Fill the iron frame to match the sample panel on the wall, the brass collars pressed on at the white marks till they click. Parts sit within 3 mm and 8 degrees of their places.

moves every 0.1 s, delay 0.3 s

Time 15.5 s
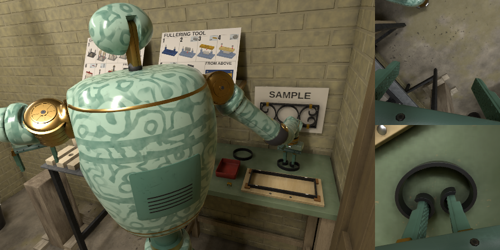C525 R613683509500600500418500557028e573607451 L343621450500600501407500462110e328547381

R499489500500501500500
R499478497500504500500
R499474483500514501500e501502476
R499474469501525501500e499504464
R499482461501531501500
R498491459501532501500
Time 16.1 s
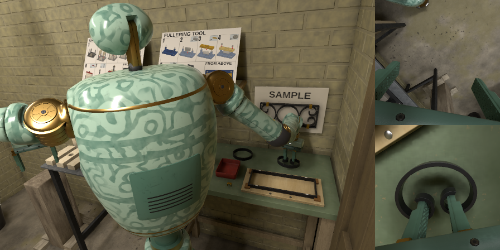C525 R613677508500600500421500562028e574607449 L343621450500600501407500462110e328547381

R498497460501533500500
R499499462501533500500
R499499461501533500500
R499499460502533500500
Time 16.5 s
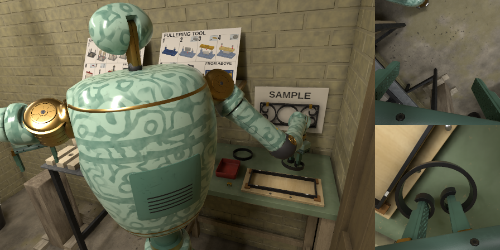C525 R612671489499600503463497593028e571610428 L343621450500600501407500462110e328546381

R498500458502532500500
R498501458501530500500e479505473
R499504466501523499500
R499506476501515499500
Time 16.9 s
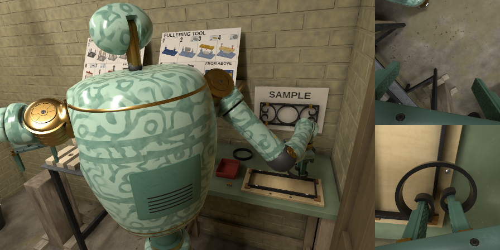C525 R612671471500600505513495599028e565611413 L343621450500600501407500462110e328546381

R500504487500507500500
hold
R500499500
hold
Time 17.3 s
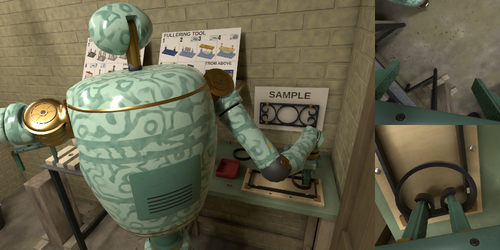C525 R612674460502600506538494592028e558613407 L343621450500600501407500462110e328547381

R500499500
R503502498500499501500
R507505497
R505507498
R502507499500499500500
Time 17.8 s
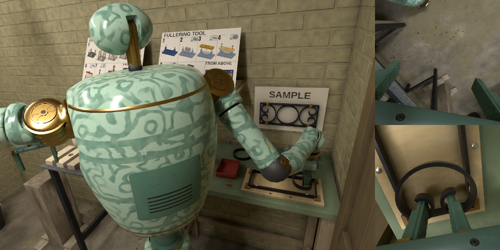C525 R612674460502600505537494593028e559613407 L343621450500600501407500462110e328547381

R499504498
R498501498500500500500
R499502499499501501500
R500504500498500501500
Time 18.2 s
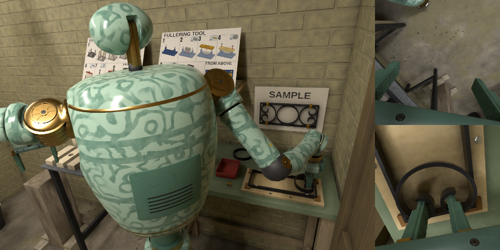C525 R614677459501600505536495593028e559613408 L343621450500600501407500462110e328547381

R501505500497500501500
R502505500496500502500
R502504500
R501504499
